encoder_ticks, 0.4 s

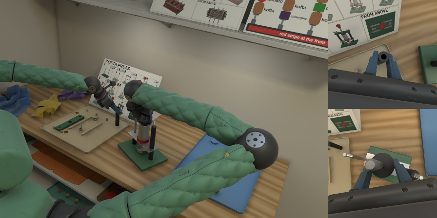R joints -29 123 53 129 94 -79 -100, 633 -293 204, 48 -14 -87, -27 -96 0, 51. L joints 119 24 -114 97 -72 37 11, 843 -107 102, 34 -54 -77, -85 -53 0, 21. Torso joints 385. Base. Camera -399 -463 843, 87 7 -48, 14 -98 11
1716,3450,2651,3511,3114,1146,905,51,3397,2327,756,3154,1226,2474,2171,21,385,0,0,2048

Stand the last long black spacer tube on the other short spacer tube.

1711,3449,2644,3518,3104,1154,912,47,3398,2326,755,3154,1223,2472,2172,15,385,0,0,2048
